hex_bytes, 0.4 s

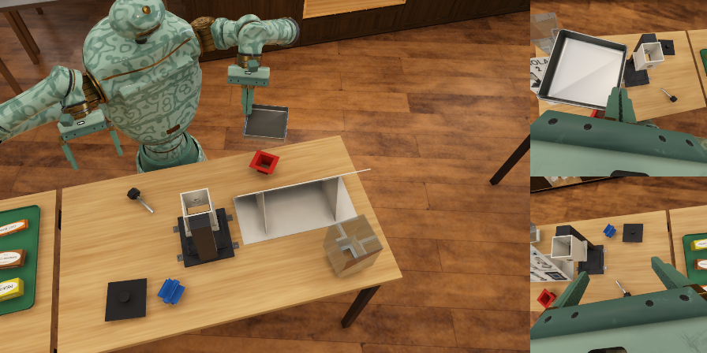R -451 907 653, 23 82 -52, -92 1 -39, 110. L -46 874 802, -6 82 -57, -99 1 12, 2. Base. Camera 2109, 1 84 55, 100 -1 0

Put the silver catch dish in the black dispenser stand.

800800800800800800000800800800800800800FFF81D6F984B
